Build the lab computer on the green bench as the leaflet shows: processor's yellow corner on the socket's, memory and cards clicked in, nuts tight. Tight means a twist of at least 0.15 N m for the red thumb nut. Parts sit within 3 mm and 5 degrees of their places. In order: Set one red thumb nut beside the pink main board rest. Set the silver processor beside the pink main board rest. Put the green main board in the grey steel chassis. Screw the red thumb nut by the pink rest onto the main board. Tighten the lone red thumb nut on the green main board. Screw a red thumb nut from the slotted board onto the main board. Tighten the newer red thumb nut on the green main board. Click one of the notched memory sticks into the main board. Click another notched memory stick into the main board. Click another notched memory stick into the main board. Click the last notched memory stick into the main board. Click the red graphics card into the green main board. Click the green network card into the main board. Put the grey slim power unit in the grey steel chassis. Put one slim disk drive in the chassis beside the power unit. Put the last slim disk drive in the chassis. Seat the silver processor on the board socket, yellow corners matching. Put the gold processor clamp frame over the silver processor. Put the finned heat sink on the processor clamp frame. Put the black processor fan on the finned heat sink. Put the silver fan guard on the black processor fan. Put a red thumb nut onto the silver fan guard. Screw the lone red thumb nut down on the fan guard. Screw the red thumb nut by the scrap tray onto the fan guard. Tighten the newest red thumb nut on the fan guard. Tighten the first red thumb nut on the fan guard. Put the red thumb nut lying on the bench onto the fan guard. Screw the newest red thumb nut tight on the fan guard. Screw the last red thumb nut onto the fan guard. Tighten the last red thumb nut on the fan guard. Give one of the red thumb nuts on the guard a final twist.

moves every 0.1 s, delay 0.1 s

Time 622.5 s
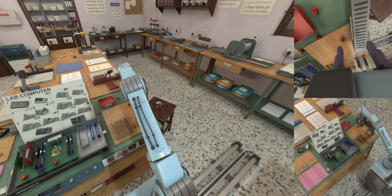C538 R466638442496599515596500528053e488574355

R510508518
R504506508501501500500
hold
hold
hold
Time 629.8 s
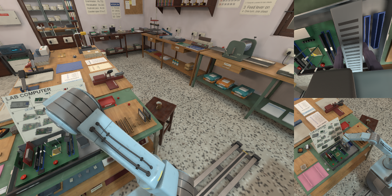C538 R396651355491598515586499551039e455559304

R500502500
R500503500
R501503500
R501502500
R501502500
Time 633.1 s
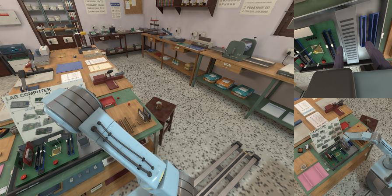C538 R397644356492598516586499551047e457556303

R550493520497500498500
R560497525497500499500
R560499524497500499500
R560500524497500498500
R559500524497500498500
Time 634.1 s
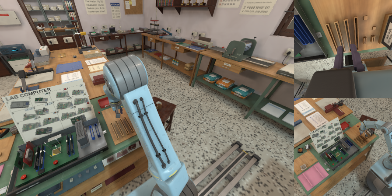C538 R459640380496600506586500551018e488541318

R559500523497500498500
R554500522498500499500
R547502520498500499500e514503514
R533505513498501499500
R520509508
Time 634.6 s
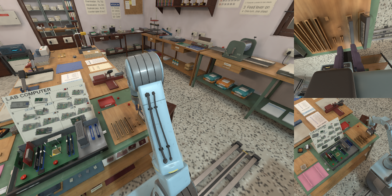C538 R488641392499600501586501551018e500542326

R509506504500500499500
hold
R499500500
hold
R500501500
R500506499
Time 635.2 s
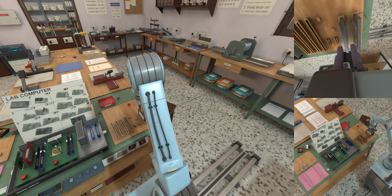C538 R492643393499600501586500551018e501543329

R500512499
R500517499
R500520498
R500520499
R500517500
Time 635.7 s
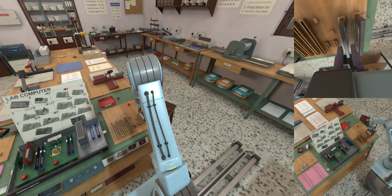C538 R492650393499600501586500551018e500545332

R501511500
R502506500
R501503501
R501501501
hold
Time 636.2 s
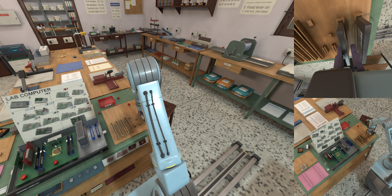C538 R492656393499600501586500551018e499548335

hold
hold
R500500500500500500482
hold
hold
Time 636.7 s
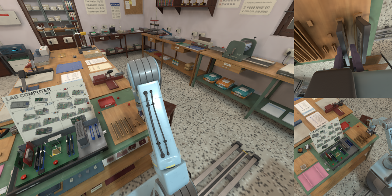C538 R492656393499600501586500551013e500548335

hold
hold
hold
hold
hold
R500488500
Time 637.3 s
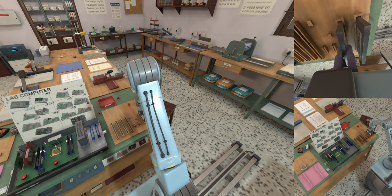C538 R492656393499600501586500551008e500548335

R499473500
R499457500
R497448499
R482455493
R464471487
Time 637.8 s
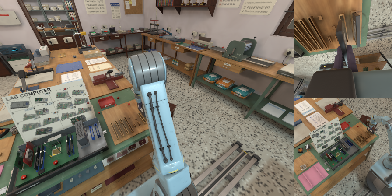C538 R491636393499600501586500551008e502541326

R451485483
R447495481
R445500480
R444500479
R446500480
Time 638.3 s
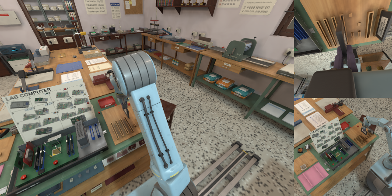C538 R463631383500600501586500551008e494539318

R444501480
R445500480
R445499479
R446500480
R446502480
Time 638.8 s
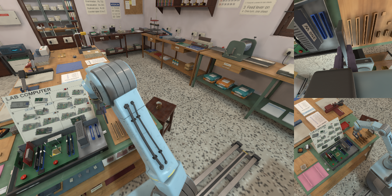C538 R433631371500600500586500551008e481544315

R448508481
R455517483
R472530490
R491538497
R500534500e488513504
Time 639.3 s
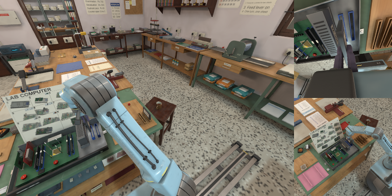C538 R411641363500600500586500551008e466553314

R501524500
R500511500
hold
hold
hold
R501501500499500500500
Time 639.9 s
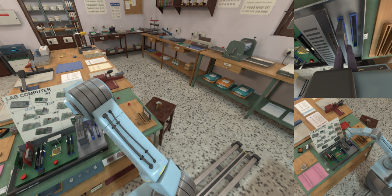C538 R410649363500600500586500551008e462557315

R501502500
R500504500499500500500
R500505500
R500506501
R500505500
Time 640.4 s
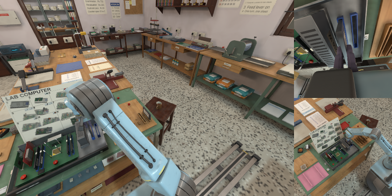C538 R411651363499600499586501551008e462558316

R500505500
R500505500
R500505500
R500505500
R500505500
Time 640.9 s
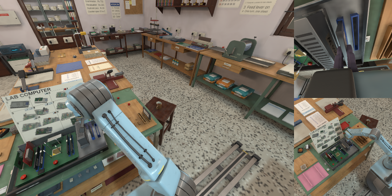C538 R411654363500600499586501551008e461559317

R500505500
R501505500
R500506500
R500506500
R500500500
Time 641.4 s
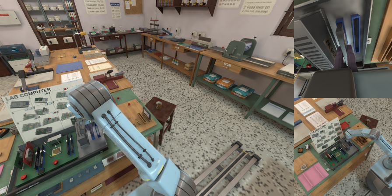C538 R410657363499600499586501551008e460561318

hold
hold
hold
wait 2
R500500500500500500510
hold
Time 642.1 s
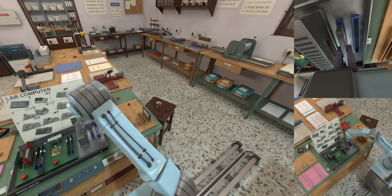C538 R411657363499600499586501551008e460561318

hold
hold
hold
R500497500
R500492499
R499486499
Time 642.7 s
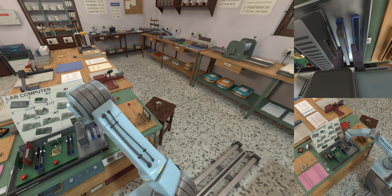C538 R411656363499600499586501551019e460560318

R499483500
R500487500
hold
R500499500
R500500500
hold
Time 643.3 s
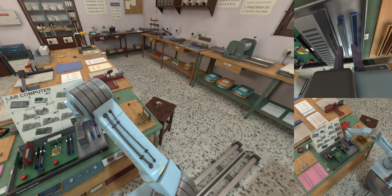C538 R410650363499600499586501551019e462558316

R501491501
R503478501
R519475507
R539482516
R552490521
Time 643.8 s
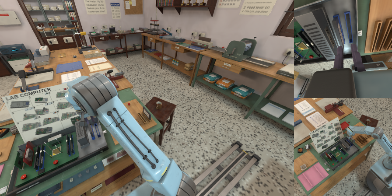C538 R417642366499600499586501551019e466554315

R556496522
R557499522
R558500523
R557500522
R557500522
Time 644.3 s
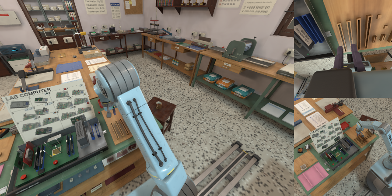C538 R448640378499600499586501551019e483545320

R557499522
R557499522
R556500522
R557500523501500500500
R553500521
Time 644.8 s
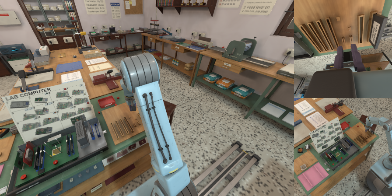C538 R480640390499600499586501551019e497542326

R548501518
R535504513
R523508509
R511507505
hold
